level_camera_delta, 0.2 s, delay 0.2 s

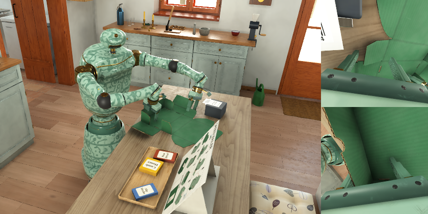R -31 868 1501, -11 96 25, 77 24 -59, 77. L 239 857 1586, -23 94 -27, -57 -35 -74, 80. Base. Camera 893, 2 47 88, 100 -4 0

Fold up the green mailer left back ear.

R500516499503499504503 L488504481494500505501 B500500500
